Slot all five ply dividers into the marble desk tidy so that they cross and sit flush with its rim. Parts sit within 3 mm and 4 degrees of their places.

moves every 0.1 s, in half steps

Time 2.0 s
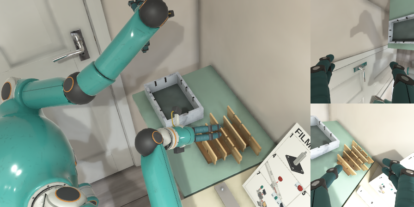C549 R512702390564560549577450461096t500443646i512556647m488556647e485694291 L468650460473564572512576437126t500575645i512426647m488426647e426659404

R539500479480522489500t500502500 L513478481521506508500
R527500484488516493500t500504500 L510484486515506504500
R515500491t500507500i500495500m500495500
R505500497t500499500i500499500m500499500
Rt500502500i500497500m500497500
Rt500499500i500501500m500501500 L500500500
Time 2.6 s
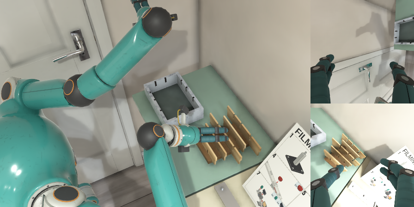C549 R517701387570560538571444458086t500447646i512550647m488550647e487693296 L470647458474556578508582444126t500575645i512426647m488426647e427660403

B501500502
Ri500502500m500502500 B506499513
B513499531
B520499549
B525499559
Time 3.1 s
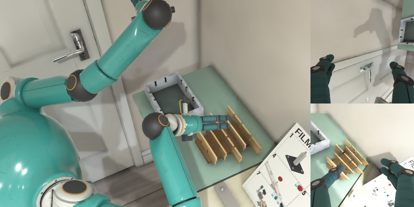C549 R520701401567560544574444464087t500447646i512551647m488551647e498693308 L467647468467556576513582445126t500575645i512426647m488426647e428660410

B526498561
B523498554
B517499540
B509500521
hold
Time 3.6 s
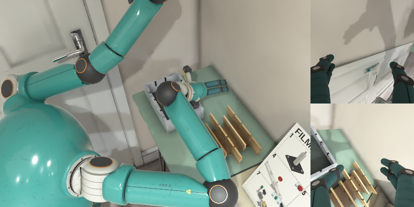C549 R523702432559561554579444477087t500447646i512551647m488551647e516693337 L459648489455557569522582447126t500575645i512426647m488426647e430660425

hold
hold
hold
hold
hold
